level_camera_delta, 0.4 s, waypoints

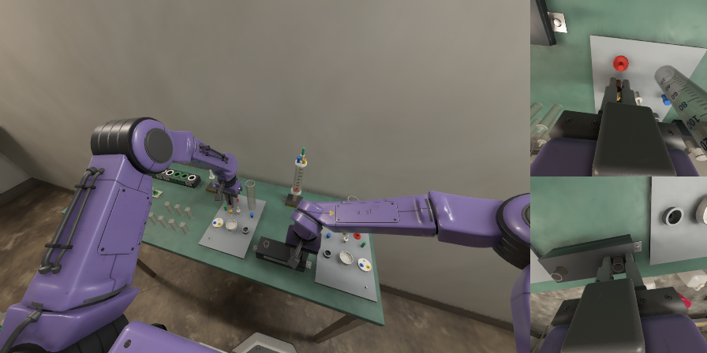R 111 583 254, 0 100 0, 95 0 -30, 26. L -145 604 489, 0 100 1, 93 0 -38, 11. Base. Camera 644, 0 68 73, 100 0 0

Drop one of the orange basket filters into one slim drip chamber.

R509462499500507500500 L500483497500500500498 B500500500
